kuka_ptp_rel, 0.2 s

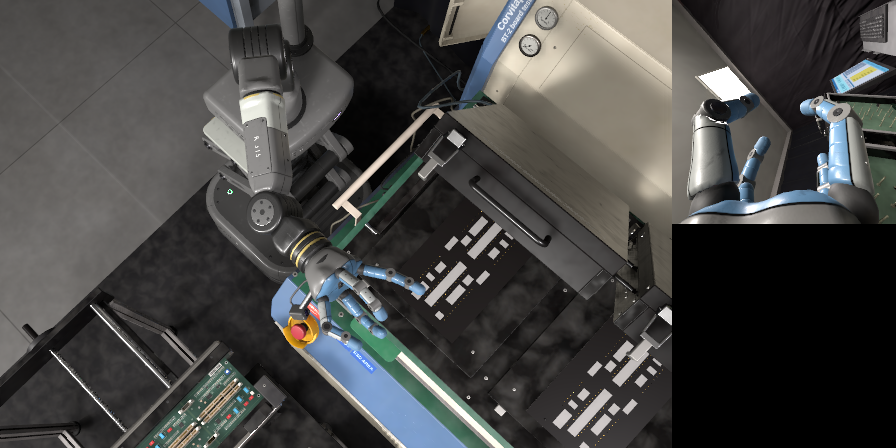R joints 39 18 78 -62 -39 -33, 546 -266 780, 97 -8 21, 10 99 -11, 102, tips 0 -43 123, 32 0 123, 0 73 123, -32 0 123. Torso joints 209. Camera 583 -391 1658, -19 20 -96, 73 69 0

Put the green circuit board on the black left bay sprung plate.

PTP_REL {A1 0.62, A2 0.11, A3 2.17, A4 0.85, A5 3.57, A6 4.88}
GRIP(93.6)
SET_thumb({thumb_x 0.0, thumb_y 5.9, thumb_z 0.1})
